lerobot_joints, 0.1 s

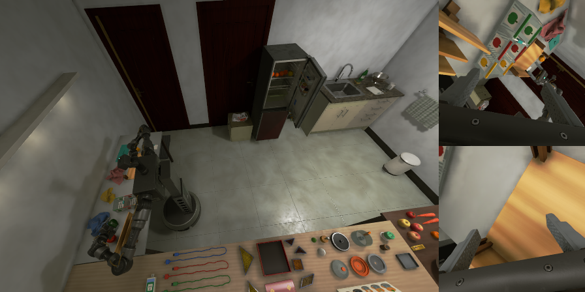R joints 74 84 -97 133 -47 -4 -85, 341 -341 112, 17 46 -87, 63 -73 -26, 100. L joints 62 72 -63 118 -54 32 -12, 416 265 237, -3 -82 -57, 43 -53 73, 94. Torso joints 769. Base. Camera -473 749 1702, -11 -60 -79, -98 21 -3
{"right_j1.pos": 73.7, "right_j2.pos": 83.8, "right_j3.pos": -97.0, "right_j4.pos": 133.5, "right_j5.pos": -46.9, "right_j6.pos": -4.5, "right_j7.pos": -85.4, "right_grip.pos": 91, "left_j1.pos": 62.2, "left_j2.pos": 72.5, "left_j3.pos": -62.8, "left_j4.pos": 118.1, "left_j5.pos": -53.6, "left_j6.pos": 32.4, "left_j7.pos": -11.5, "left_grip.pos": 85, "t1.pos": 769.1, "forward.pos": 0.0, "left.pos": 0.0, "turn_left.pos": 0.0}

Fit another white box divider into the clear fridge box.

{"right_j1.pos": 73.2, "right_j2.pos": 86.4, "right_j3.pos": -97.0, "right_j4.pos": 133.2, "right_j5.pos": -46.5, "right_j6.pos": -4.1, "right_j7.pos": -86.2, "right_grip.pos": 91, "left_j1.pos": 61.7, "left_j2.pos": 73.2, "left_j3.pos": -62.7, "left_j4.pos": 118.6, "left_j5.pos": -52.5, "left_j6.pos": 31.9, "left_j7.pos": -15.2, "left_grip.pos": 85, "t1.pos": 769.1, "forward.pos": 0.1, "left.pos": 0.0, "turn_left.pos": 0.0}
